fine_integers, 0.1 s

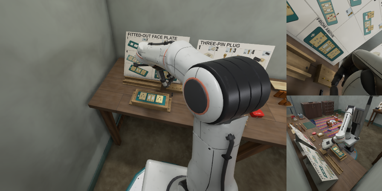R 595 116 68, -23 -41 -88, 91 -42 -4, 0, tips 24 55 155, 27 75 157, 9 62 100, -14 57 89, -30 56 80. Base. Camera 18 172 606, 65 13 -75, 20 -98 0
59506,11587,6810,23874,15438,-6356,0,2427,5502,15494,2676,7472,15693,920,6157,10003,-1401,5746,8905,-3049,5636,8040,0,0,0

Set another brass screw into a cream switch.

56013,15188,6809,24074,15462,-6369,0,2512,5698,15350,2689,7337,15546,901,6142,10045,-1419,5796,8933,-3014,5588,8022,16,-3,-2
